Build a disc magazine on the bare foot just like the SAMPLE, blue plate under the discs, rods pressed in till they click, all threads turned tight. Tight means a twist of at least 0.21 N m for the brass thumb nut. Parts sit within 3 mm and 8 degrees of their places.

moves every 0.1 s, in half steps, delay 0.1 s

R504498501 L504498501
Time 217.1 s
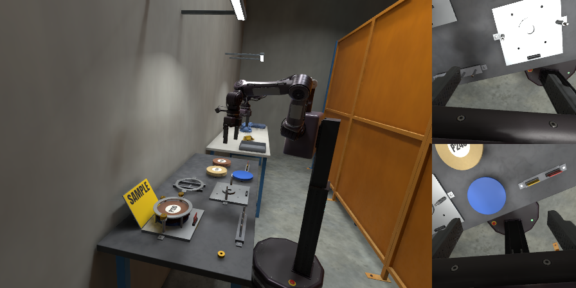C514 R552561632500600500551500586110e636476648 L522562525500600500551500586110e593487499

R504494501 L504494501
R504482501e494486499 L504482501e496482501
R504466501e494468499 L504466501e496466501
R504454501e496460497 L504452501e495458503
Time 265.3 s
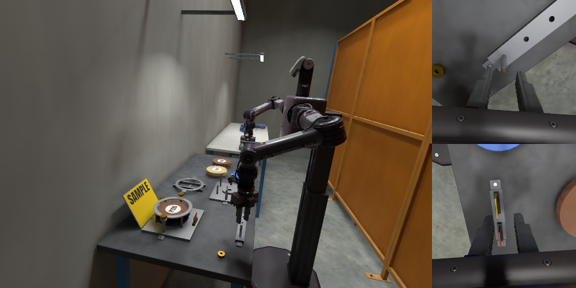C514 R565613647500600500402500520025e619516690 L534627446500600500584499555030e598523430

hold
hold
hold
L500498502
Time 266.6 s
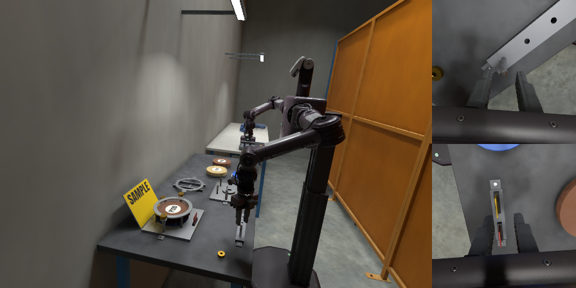C514 R566613647500600500402500520025e619516690 L534630446500600500584500555030e596523430

L502536502
L502528502
L504514499
hold
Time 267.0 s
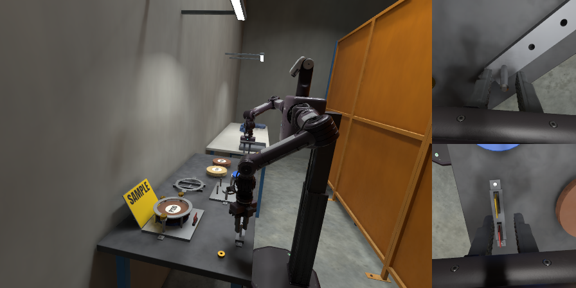C514 R565613647500600500402500520025e619516690 L534639446500600500584500555030e591523431

hold
L502498502500500500470
hold
hold
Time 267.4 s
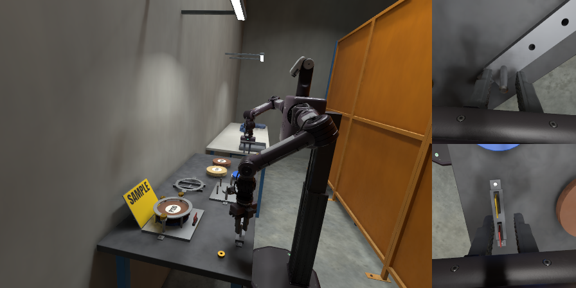C514 R566613647500600500402500520025e619516690 L534639446500600500584500555030e591523431

hold
hold
hold
hold
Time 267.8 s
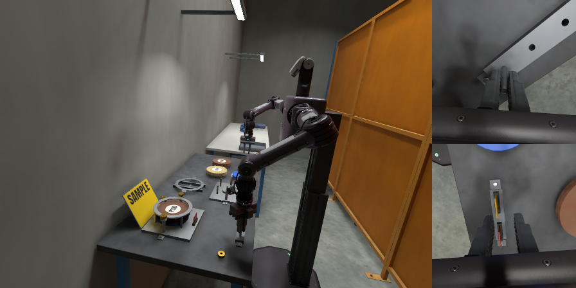C514 R565613647500600500402500520025e619516690 L534639446500600500584500555010e591523431

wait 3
L500476502
L502456508
L506454536
L508462566
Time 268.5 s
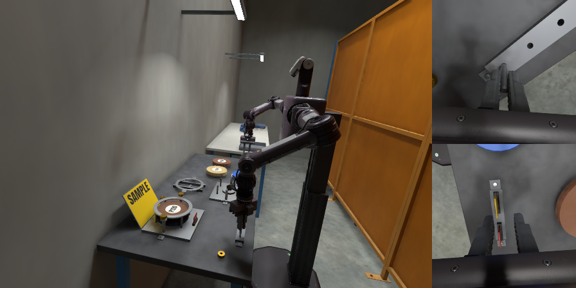C514 R565613647500600500402500520025e619516690 L534634447500600500584500555009e594523431

L508476586
L509492598
L510498604
L510498604
